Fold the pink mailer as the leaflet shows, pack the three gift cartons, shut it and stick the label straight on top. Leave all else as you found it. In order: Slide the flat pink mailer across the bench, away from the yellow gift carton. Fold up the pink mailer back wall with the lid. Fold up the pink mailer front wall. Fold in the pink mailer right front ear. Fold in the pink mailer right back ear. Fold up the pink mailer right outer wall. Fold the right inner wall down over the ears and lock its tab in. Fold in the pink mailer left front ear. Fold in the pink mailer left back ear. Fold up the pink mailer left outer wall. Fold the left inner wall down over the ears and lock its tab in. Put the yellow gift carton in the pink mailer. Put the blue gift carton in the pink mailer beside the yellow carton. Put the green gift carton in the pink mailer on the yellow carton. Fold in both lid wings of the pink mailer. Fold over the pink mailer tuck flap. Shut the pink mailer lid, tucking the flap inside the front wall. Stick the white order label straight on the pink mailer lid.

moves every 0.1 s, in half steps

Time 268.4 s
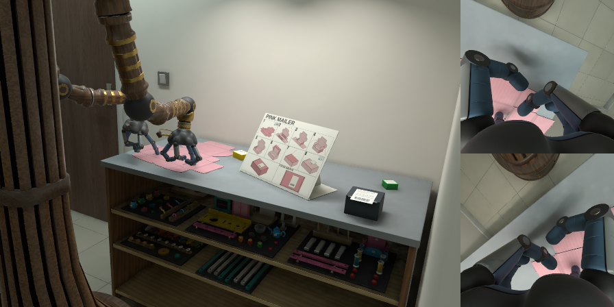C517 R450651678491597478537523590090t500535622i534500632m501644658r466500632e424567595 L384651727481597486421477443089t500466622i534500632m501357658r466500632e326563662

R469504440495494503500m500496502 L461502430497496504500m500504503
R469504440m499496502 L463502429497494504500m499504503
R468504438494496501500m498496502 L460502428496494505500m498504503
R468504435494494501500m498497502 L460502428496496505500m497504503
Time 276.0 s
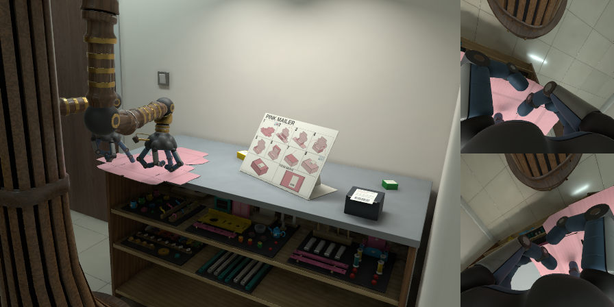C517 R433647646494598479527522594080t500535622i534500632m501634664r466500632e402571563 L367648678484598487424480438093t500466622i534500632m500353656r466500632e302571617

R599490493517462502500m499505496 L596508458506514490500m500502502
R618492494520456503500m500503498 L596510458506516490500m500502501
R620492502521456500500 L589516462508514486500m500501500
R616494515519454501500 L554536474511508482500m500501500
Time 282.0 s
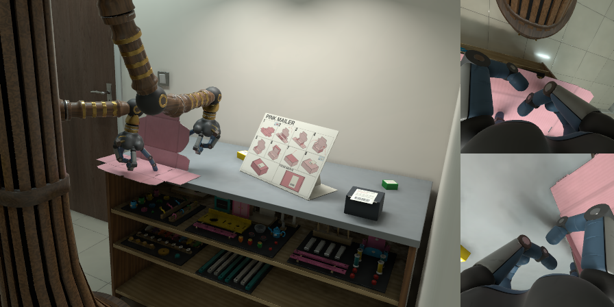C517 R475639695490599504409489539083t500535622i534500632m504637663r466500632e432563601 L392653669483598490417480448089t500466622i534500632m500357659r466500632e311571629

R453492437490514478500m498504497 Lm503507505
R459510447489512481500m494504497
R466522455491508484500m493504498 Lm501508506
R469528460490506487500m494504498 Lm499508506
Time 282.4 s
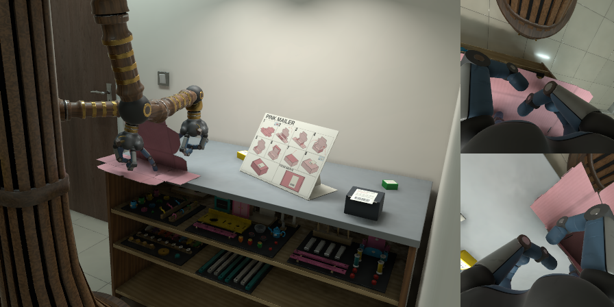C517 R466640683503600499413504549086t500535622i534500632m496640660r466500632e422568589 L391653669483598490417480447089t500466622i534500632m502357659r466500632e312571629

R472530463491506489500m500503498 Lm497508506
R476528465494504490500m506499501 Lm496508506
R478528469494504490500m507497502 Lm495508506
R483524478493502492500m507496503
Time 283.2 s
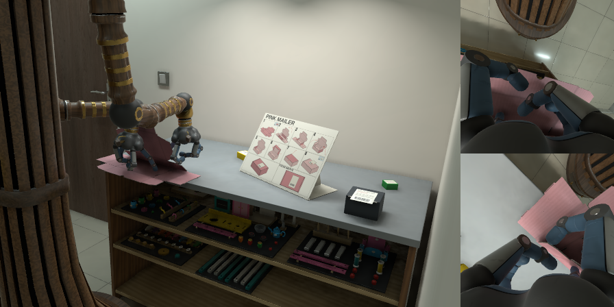C517 R461646675508600495417510555090t500535622i534500632m497644658r466500632e417570583 L392653669483598490417480448089t500465622i534500632m498357658r466500632e312571629

Rm507496502 Lm505509506
Rm507496502 Lm505509506
Rm507496502 Lm504509507
Rm507496502 Lm502509507
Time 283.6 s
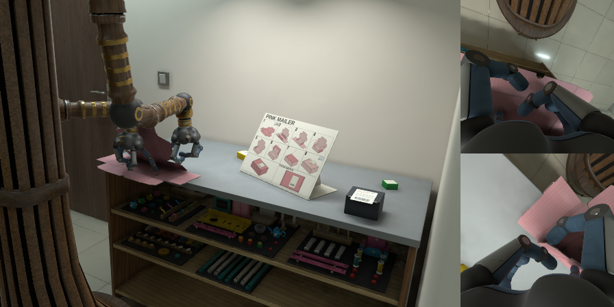C517 R460646676508600495418509556089t500535622i534500632m499643659r466500632e417570583 L391653670483598490417480447088t500465622i534500632m502357659r466500632e312571629

Rm507496502 Lm500509507
Rm507496502 Lm498509507
Rm507496502 Lm495509507
Lm494510507
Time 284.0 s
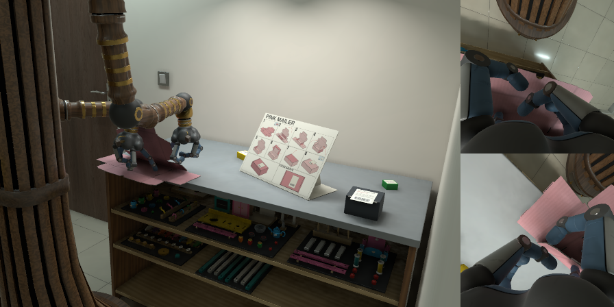C517 R460646676508600495418510556089t500535622i534500632m499643659r466500632e417570583 L391653669483598490417480448090t500466622i534500632m501356658r466500632e312571629

Lm493510507
hold
Lm496510507
Lm499510507
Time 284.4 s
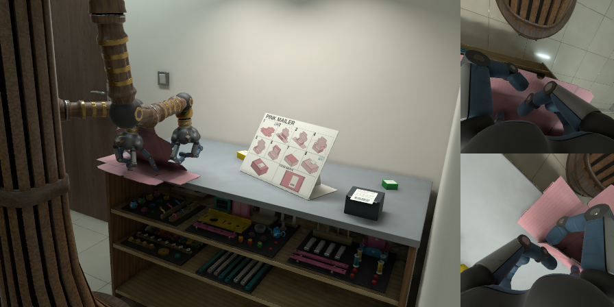C517 R460646676508600495418510556089t500535622i534500632m500643659r466500632e417570583 L392653669483598490416480449089t500466622i534500632m498357658r466500632e312571629

R509500504493490492500 Lm501510507
R529486523493486492500 Lm504510508
R547480538494486494500m505496502 Lm505510508
R557486544497486495500m501496502 Lm506510507
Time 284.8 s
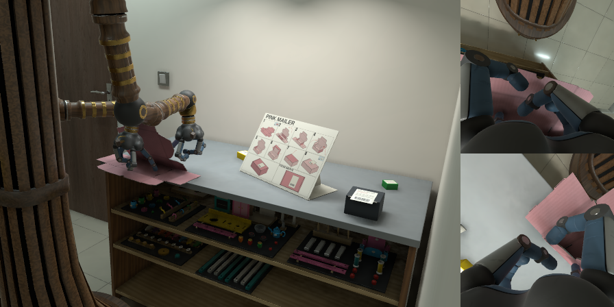C517 R466643680510599494415512552085t500535622i534500632m505639661r466500632e420569588 L391653669483598490417480448090t500465622i534500632m500356658r466500632e312571629

R559500540497488495500m496498501
R560512533m493501499
R564518524m493504498 Lm500510508
R572518517m496504498 Lm497510508
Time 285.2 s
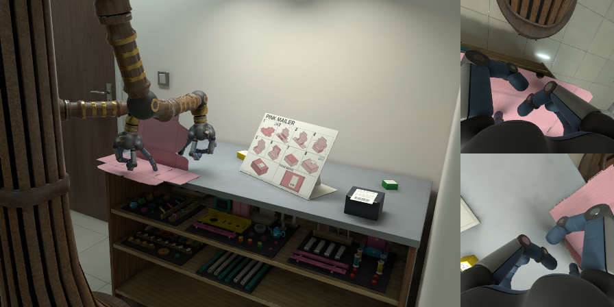C517 R480646688512599492413514547083t500535622i534500632m499638662r466500632e429565599 L391653670483598490417480447089t500465622i534500632m503357659r466500632e312571629

R580510503502500499500m500503498 Lm494510508
R583502485501504497500m502500500 Lm493510508
R579492461500510496500 Lm493510507
R568484432499516494500m502500500
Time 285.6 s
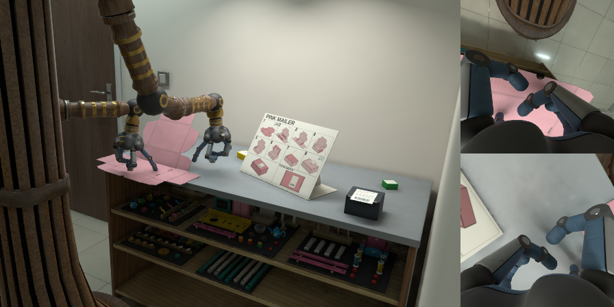C517 R498646684513599492415515551086t500535622i534500632m499640660r466500632e435562602 L391653669483598490417480448090t500465622i534500632m498356658r466500632e312571629

R532480413499518494500m501500500 Lm497510508
R478482403497516495500 Lm500510508
R432484407495516496500 Lm503510508
R407486424495514496500 Lm506510508
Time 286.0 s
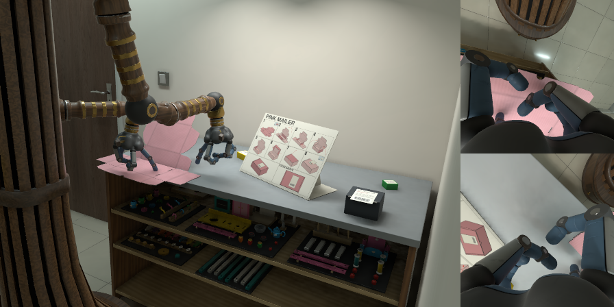C517 R496642664515598489423518561086t500535622i534500632m500640660r466500632e426568587 L391653669483598490417480448090t500466622i534500632m498356658r466500632e312571629

R393492457495510496500 L494516497486498519500m507510508
R383498496496508497500 L496504497489500513500m507510508
R382504522498506501500 L502490499495502507500
R383510529498504501500 L504480500499502503500m503508506
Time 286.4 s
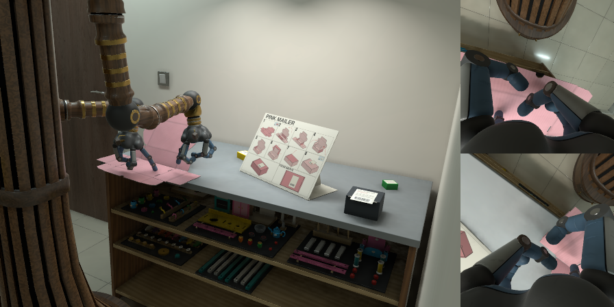C517 R472642662516598487427521565086t500535622i534500632m500640660r466500632e415571577 L391652669483598490417480448085t500466622i534500632m504361662r466500632e311571629

R404522524 L492482482503502496500m497502501
R441532517497500499500 L469496449508500489500m495497497
R467536511496500497500 L451510424511498482500e413496414
R482532505495500496500 L444516417513496479500m498497497e394488417
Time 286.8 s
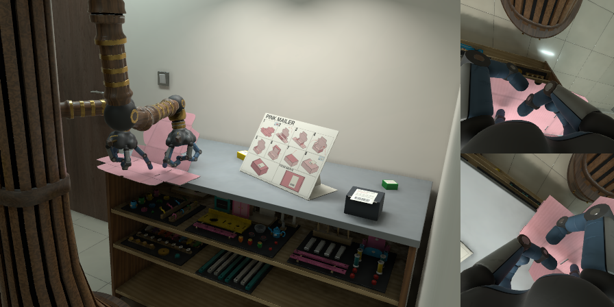C517 R458648666517597484428523566086t500535622i534500632m500640660r466500632e413571578 L387650660492600495416491447084t500465622i534500632m501362662r466500632e300571616

R494526501495500496500 L445520418515496478500e391478419
R498522501494500494500 L449526416515494478500e394466417
R499528498492500491500 L453544407519492476500
R498536497489500488500m498499501 L459564406521492472500
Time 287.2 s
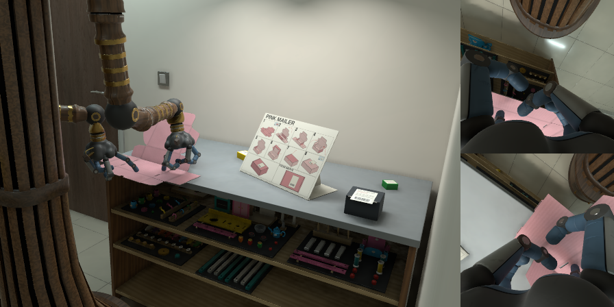C517 R458651667518597484428524565087t500535622i534500632m502641660r466500632e414570580 L376657642509599507419512443085t500465622i534500632m500361661r466500632e275564598

R497536495m496498501 L471584427522492469500
R495532496484502484500m494497502 L487598452524494468500
Rm493496502 L502608483524498468500
Rm493496502 L513600502519500473500
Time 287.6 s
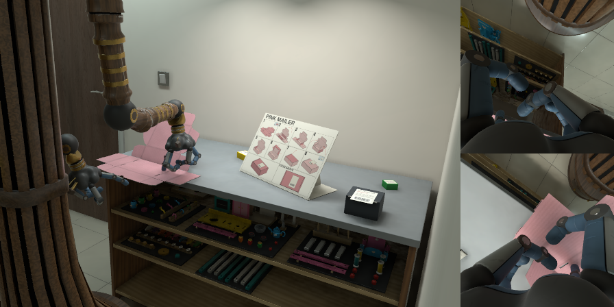C517 R458652667517598487427521565086t500535622i534500632m501640660r466500632e414570579 L373678631530592525427539444085t500465622i534500632m500361661r466500632e267558589

Rm493496502 L511558508511500482500
hold
Rm493498501 L501502502
Rm493499501
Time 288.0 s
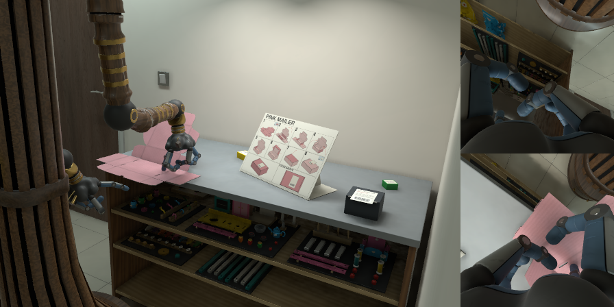C517 R458652667516598488426520565085t500535622i534500632m500639661r466500632e413571579 L374685632537588529430547446085t500466622i534500632m500361661r466500632e270559588

Rm494500500 L506500510
R495526496 L522498536
Rm495500501 L534490557498502501500
Rm496499501 L526466547494502506500
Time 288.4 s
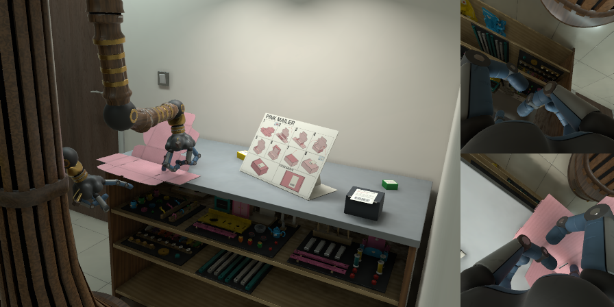C517 R458652666516598487427521565087t500535622i534500632m499641660r466500632e413571578 L378684638537588529430547446085t500466622i534500632m500361661r466500632e272561592

Rm497498502 L513440523491500512500
Rm500495504 L503422510488500516500
Rm501494504 L503416510486500517500m499496498
Rm502494504 L508414518486500519500
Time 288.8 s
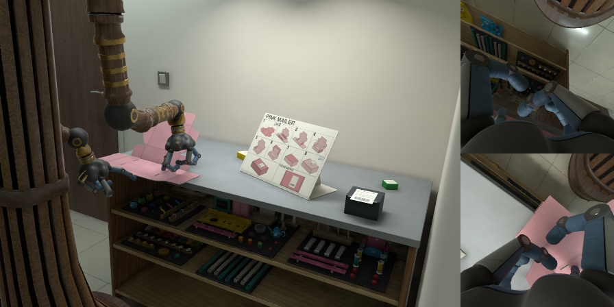C517 R458652667517598487427521565089t500535622i534500632m499644658r466500632e414571579 L379669641527594520425534443079t500465622i534500632m501367665r466500632e270562595

Rm503494504 L516418528486500519500m498492494
Rm502494504 L523430537486500519500m498491493
Rm501494504 L530444545486498517500
Rm499494504 L534462552490498515500
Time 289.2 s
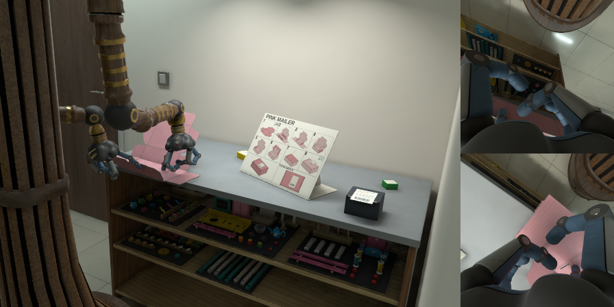C517 R458652667517598487428521566088t500535622i534500632m502643659r466500632e414570579 L383654647514599510421517441080t500465622i534500632m499366665r466500632e279566601

Rm497493505 L535480554491498512500
Rm496493505 L532496549492498511500m500492494
Rm495493505 L527506544494500510500m501493495
Rm494493505 L524512539493500508500m502493495
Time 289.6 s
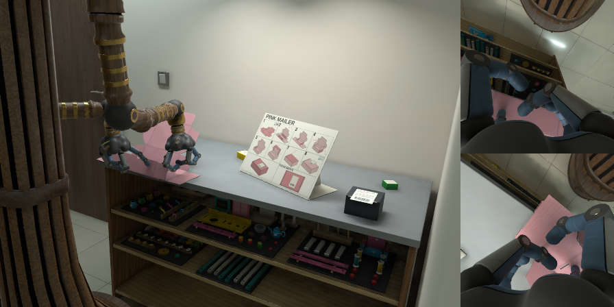C517 R457652667517598487428521566088t500535622i534500632m500643659r466500632e413570579 L389651656506600505420508440082t500465622i534500632m499363663r466500632e291570611

Rm494493505 L519514530495498507500m503493495
L509510520m502495496
Rm499493505 L503506510497500504500m501495497
Rm503493505 Lm498496497
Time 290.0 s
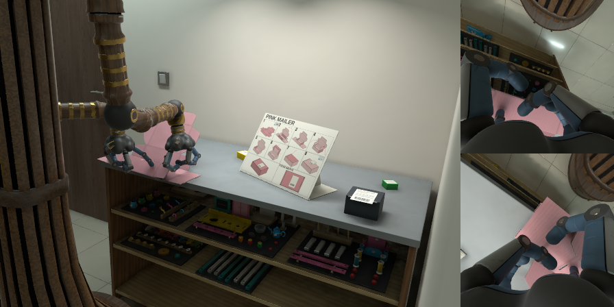C517 R457652667517598487428521566089t500535622i534500632m496643658r466500632e414570579 L391653660505600504420506440084t500466622i534500632m502362663r466500632e295570614

Rm507492506 Lm497496497
Rm507492506 Lm495498498
Rm507492506 Lm494500499
Rm507492506 Lm494501499
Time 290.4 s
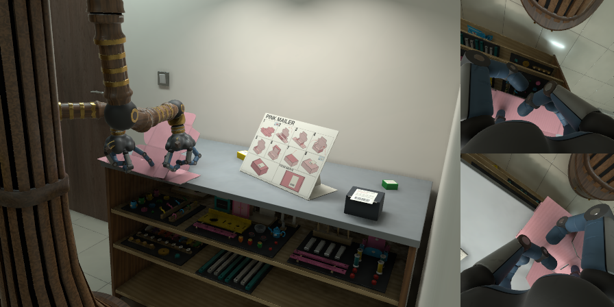C517 R458652667517598487429521567089t500535622i534500632m500643658r466500632e414570579 L392652660505600504420506441083t500466622i534500632m499363663r466500632e295570614

Lm496500499
Rm505492506 Lm497499499
Rm503492506 Lm500496498
Rm500492506 Lm501496498
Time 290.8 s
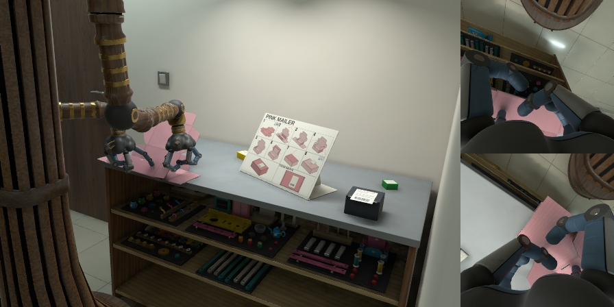C517 R458652667517598487429521567090t500535622i534500632m502644658r466500632e414570579 L392652660505600504419506441082t500465622i534500632m498363662r466500632e295570614

Rm498492506 Lm503496498
Rm497491506 Lm504495497
Rm496491506 L497504502m503495496
Rm497491507 L486488483497498504500m502495496
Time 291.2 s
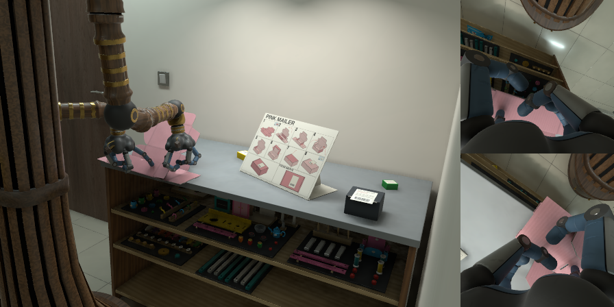C517 R458652667517598487428521567089t500535622i534500632m499643659r466500632e414570579 L391652660505600504420506440085t500465622i534500632m502361662r466500632e295570614

Rm499491507 L471476461498498501500m500496497
Rm501491507 L464480447m497498499
R494520490m502491507 L458488441m495499499
R497508490484500488500m504491507 L455494440m493501501
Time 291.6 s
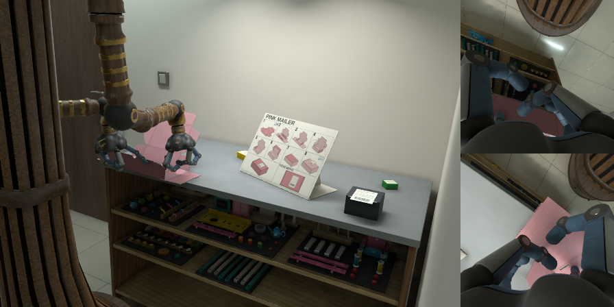C517 R458652667517598487428521566090t500535622i534500632m498644658r466500632e414571579 L384648649505600503420506440088t500465622i534500632m500358659r466500632e286568606

R498496492490498494500m505491507 L456490449m498502501
R502484495495496496500m507491507 L464462481500496500500m501502501
R507472487500498500500m505493504 L476440518500490500500m503501501
R524456457500506500500m500499500 L497452552497488504500
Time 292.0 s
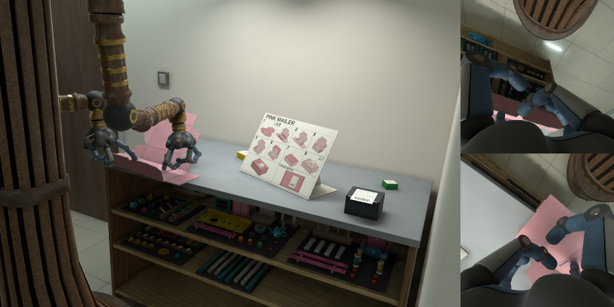C517 R458649666515598488427519566081t500535622i534500632m505635664r466500632e413571577 L376640645505600503423506437086t500466622i534500632m499360661r466500632e278565599

R545450425497512499500m496503497 L516474574495486507500
R554462408497514499500m495505496 L524492583493486508500m501500500
R555476401497514499500m497504497 L522508580491490512500
R548486393497514499500 L513534564487494514500
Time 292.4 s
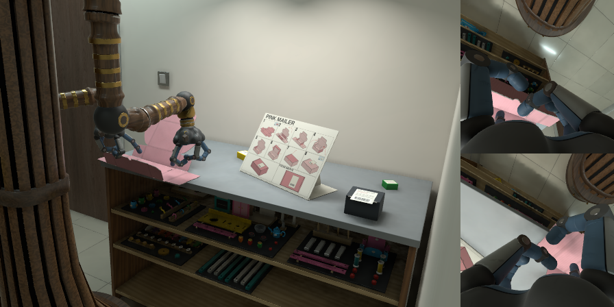C517 R469640647513598486434519572085t500535622i534500632m500639661r466500632e407571567 L381638662499600498429498430086t500466622i534500632m500360661r466500632e292570610

R531490391497514499500 L503554546487498514500
R492500395499514498500 L500562525488500511500
R457508398499514498500 L500558509490500510500
R435512401500514500500e426484425 L497544502491500509500
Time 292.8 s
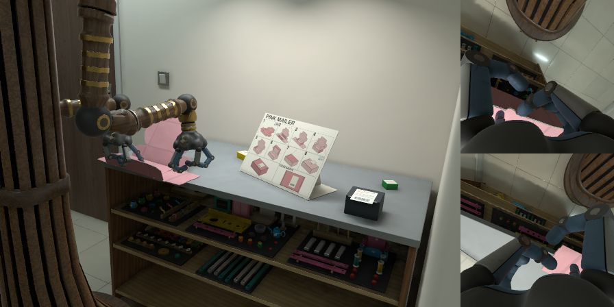C517 R468640624511598484442519579085t500535622i534500632m500639661r466500632e396570553 L381651668488599488430483430086t500465622i534500632m500360661r466500632e302571620

R436514414500512500500e430480436 L497532499492500507500
R462508453 L499528498491500508500m500501501
R488504486 L495534496488500511500m500504502
R502502503498502501500 L495534496m501504502
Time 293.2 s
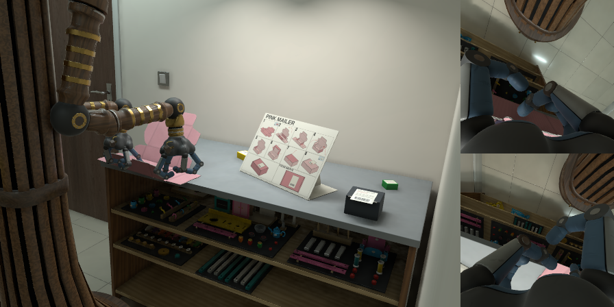C517 R459642612511598485446519582085t500535622i534500632m500639661r466500632e386567543 L381654669488599488430483430088t500465622i534500632m500357659r466500632e304571622

L496530497484500516500
Lm501504503
R501500502 Lm501504502
Lm501503502
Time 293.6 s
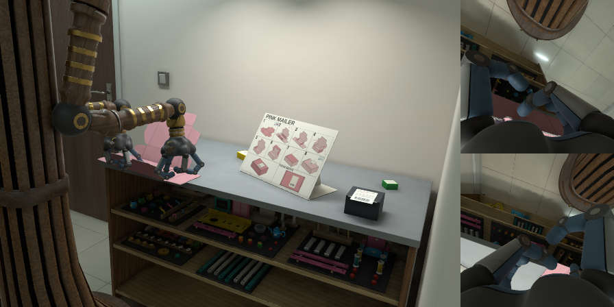C517 R459642612510598484447519582085t500535622i534500632m500639661r466500632e386567544 L382655669490599490430486430086t500465622i534500632m500360660r466500632e302571621

hold
R499500503
R500500504 L494526494m500503502
R500500504
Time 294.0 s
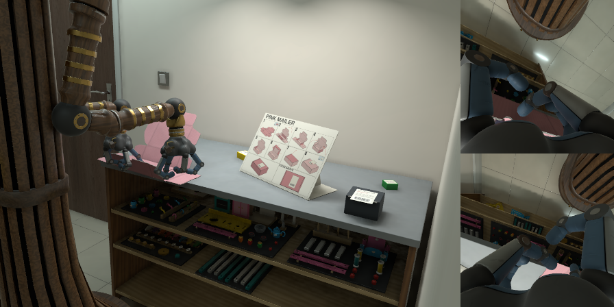C517 R459642612510598484447519582085t500535622i534500632m500639661r466500632e386567544 L382655669490599490430486430086t500466622i534500632m500360660r466500632e302571621

Lm499503502
hold
Rt500498504i498500501 Lm499503502
Rt500490522i495500502
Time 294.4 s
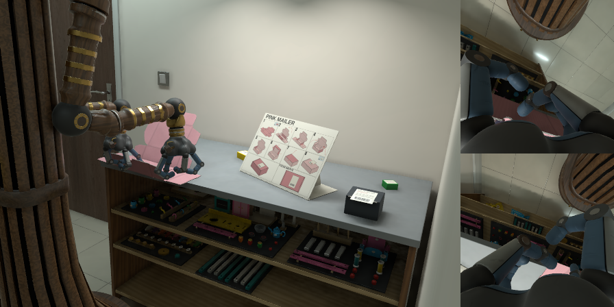C517 R459642613510598484447519582086t500534624i533500633m500639661r466500632e387567544 L382655669490599490430486430086t500466622i534500632m500360660r466500632e302571621

Rt500490522
Rt500491516i506500505
Rt500492505i506500505 Lm500504503
Rt500492505i507500505
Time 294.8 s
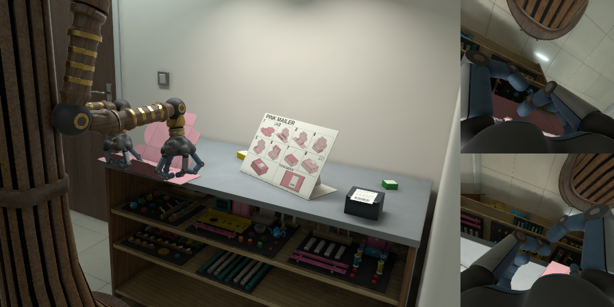C517 R459642613510598484447519582098t500522644i536500638m500639661r466500632e387567544 L382655669490599490430486430086t500466622i534500632m500359660r466500632e302571621

Rt500492505i507500505
Rt500492504i507500505 Lm501504503
Rt500492504i507500505 Lm501505504
Rt500492504i508500504
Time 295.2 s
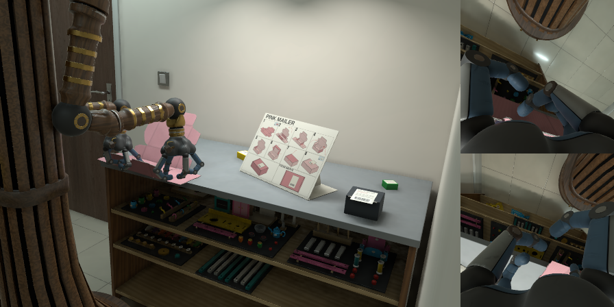C517 R459642613510598484447519582108t500512650i543500644m500639661r466500632e387567544 L382655669490599490430486430087t500465622i534500632m500359660r466500632e302571621

Rt500491506i508500504 Lm501506504
Rt500490507i508500504 Lm501507505
Rt500489508i508500504
Rt500489507i509500503 Lt500501504m500507505
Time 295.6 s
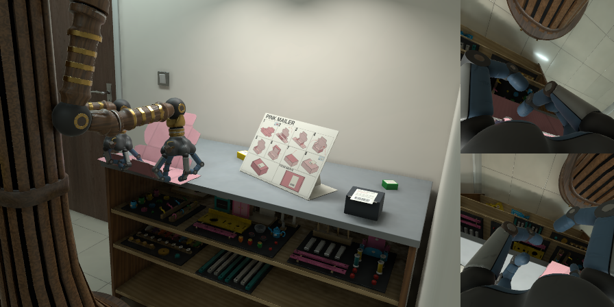C517 R459642613510598484447519582121t500499658i553500649m500639661r466500632e387567544 L382655669490599490430486430086t500465622i534500632m500359660r466500632e302571621

Rt500491503i509500503 Lt500510522
Rt500492502i509500503 Lt500510522m499507505
Rt500491503i509500503 Lt500511519
Rt500490504i508500502 Lt500507505m499508505
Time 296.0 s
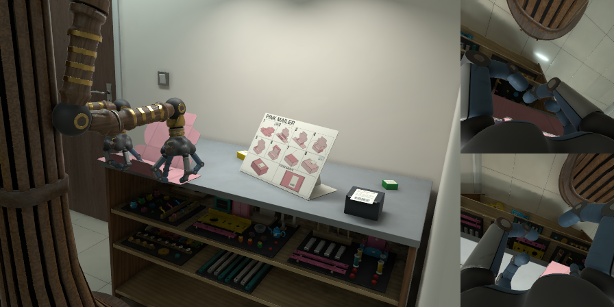C517 R459642613510598484447519582132t500488662i563500652m500639661r466500632e387567544 L382655669490599490430486430097t500477645i534500632m500359660r466500632e302571621

Rt500488505i506500502 Lt500511512
Rt500487506i505500502 Lt500516518
Rt500486507i503500503 Lt500515515
Rt500483508i503500503 Lt500515512m500506505
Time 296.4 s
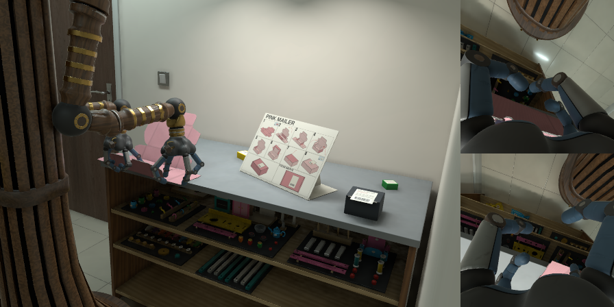C517 R459642613510598484447519582148t500472670i569500655m500639661r466500632e387567544 L382655669490599490430486430113t500493662i534500632m500360661r466500632e302571621

Rt500481508i503500502 Lt500516511m500506504
Rt500479507i503500502 Lt500517511m500505504
Rt500481505i503500502 Lt500517510
Rt500484502i503500502 Lt500518509m501506505
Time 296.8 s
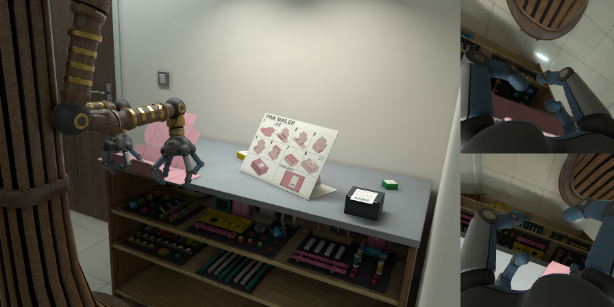C517 R459642613510598484447519582172t500447679i572500658m500639661r466500632e387567544 L382655669490599490430486430134t500513675i534500632m500359660r466500632e302571621

Ri503500502 Lt500518508m501507505
R482514526500496500500i503500502 Lt500519507
R455534564499490498500i503500502 Lt500519506m501509506
R462530583496488497500i503500502 Lt500520505
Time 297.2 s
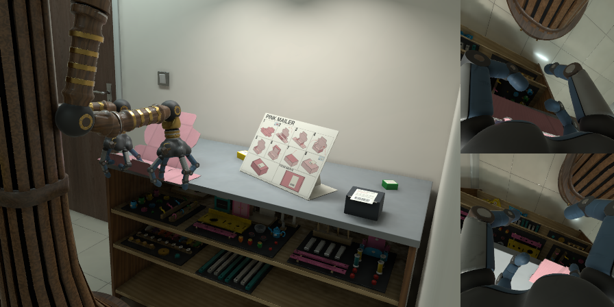C517 R454647621512598484443520579179t500441679i576500660m500639661r466500632e388568546 L382655669490599490430486430158t500537684i534500632m500359660r466500632e302571621

R493510582497492499500i503500502 Lt500520504m501509507
R514496579i504500502 Lt500520502m500509506
R517490575i504500502m499501499 Lt500520501
R502488572i504500502m499502499 Lt500520500m499509507
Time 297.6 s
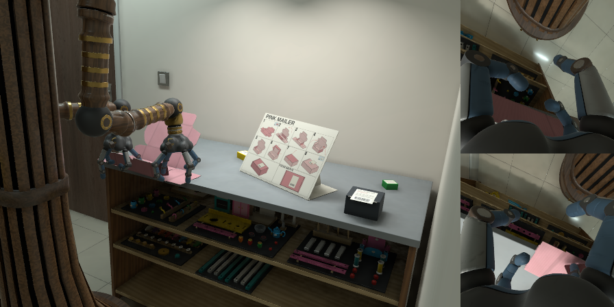C517 R456646638512598483441521578179t500441679i580500663m501639661r466500632e398571557 L382655669490599490430486430182t500562687i534500632m500360660r466500632e302571621

R482488570i504500502m498503498 Lt500520500m498509506
R461492561i504500502m498504498 Lt500520499
R444498547i504500502m498504497 Lt500520497
R437502531i504500501m499503498 Lt500520496
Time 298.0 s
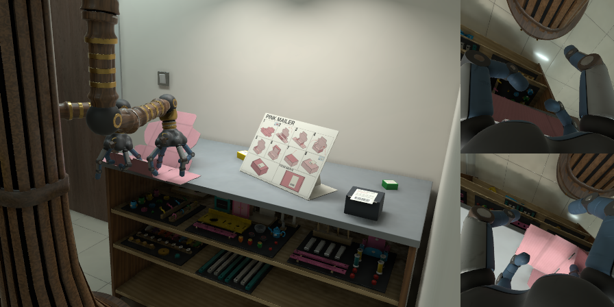C517 R447644651513598483441521578181t500441679i586500665m498641660r466500632e404571565 L382655669490599490430486430195t500587685i534500632m499360661r466500632e302571621

R435508511i504500501m501500499 Lt500520495m500508506
R453508499i504500501m503498501 Lt500520494m501507506
R478504498i504500501m505497501 Lt500520493m501507505
Ri504500501m505497502 Lt500519492m501507506
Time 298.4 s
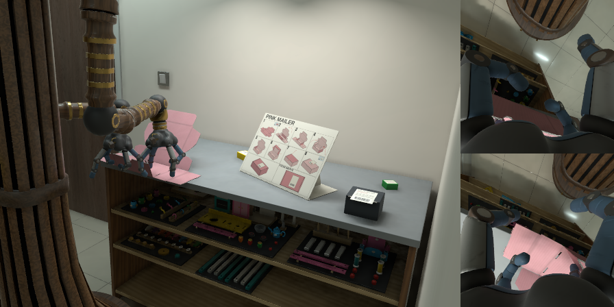C517 R438646651513598483441521578178t500441679i590500666m501638661r466500632e402571563 L382655669490599490430486430195t500612678i534500632m500359660r466500632e302571621

R503500501500498500500i504500501m504498501 Lt500519491m501508506
Ri504500501m502501499 Lt500518490m501509507
Ri504500501m499503498 Lt500518489m500510507
R524498498i504500501m495504498 Lt500517488m500510507
